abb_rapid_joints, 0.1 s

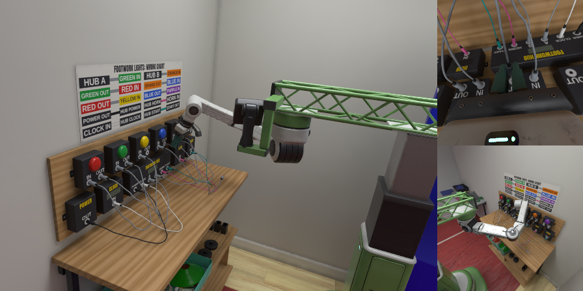R joints 61 83 -69 94 -108 90 -152, 890 -121 258, 41 0 -91, -1 100 0, 14. Torso joints 413. Base. Camera 210 1095 753, 32 -89 -33, -92 -37 9
MoveAbsJ [60.7,82.7,-69.2,94.1,-108.4,89.7,-152.0], vmax, fine, tool0;
g_MoveTo 13.6;
Set_torso [412.6];
Set_base [0.0,0.0,0.0];

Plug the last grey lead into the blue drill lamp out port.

MoveAbsJ [60.6,82.8,-69.2,94.0,-108.4,89.7,-152.0], vmax, fine, tool0;
g_MoveTo 0.4;
